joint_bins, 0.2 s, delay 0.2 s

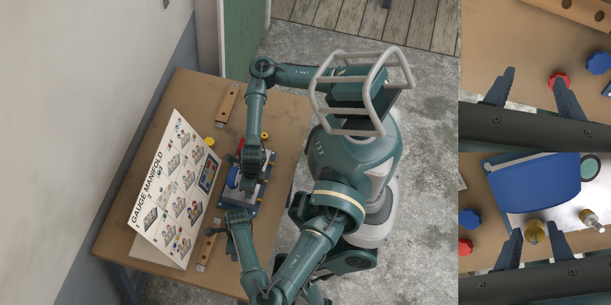R joints 85 2 -96 104 -97 85 -78, 312 77 74, 0 0 -100, 1 -100 0, 36. L joints 106 77 -124 137 -102 74 -114, 295 285 62, 0 0 -100, 8 -100 0, 56. Torso joints 387. Base. Camera 80 984 1784, 17 -51 -85, -95 -30 -1

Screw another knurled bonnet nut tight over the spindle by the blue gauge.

131 128 126 127 131 126 44 83 128 128 128 128 128 128 128 129 128 128 128 128
